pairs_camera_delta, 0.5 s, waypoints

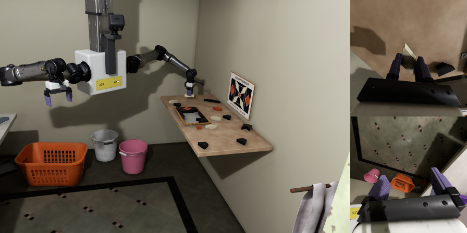R -573 -77 1402, -6 92 39, -69 24 -69, 94. L 124 -196 2405, -6 92 39, -28 36 -89, 33. Base. Camera 1636, 6 -92 -39

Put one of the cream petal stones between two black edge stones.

R: position x=+0 y=+1 z=+0 | L: position x=+23 y=+73 z=-177 rotation rx=+1.7 ry=-31.5 rz=-13.3 grip=-8 | base forward=+0 left=+0 turn_left=+0.0
